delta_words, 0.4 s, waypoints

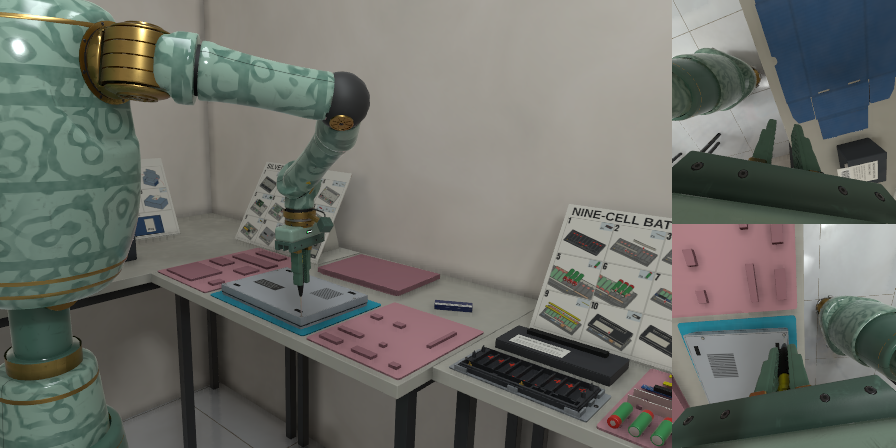R -71 388 1164, 2 100 0, -58 1 -81, 12. L -761 307 1357, 0 100 1, -25 -1 97, 22. Base. Camera 506, 0 22 97, 100 -1 0

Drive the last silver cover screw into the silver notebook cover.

R up 6 away 2 tipnear 1 ccw 55 close 12 L right 0 B500500500
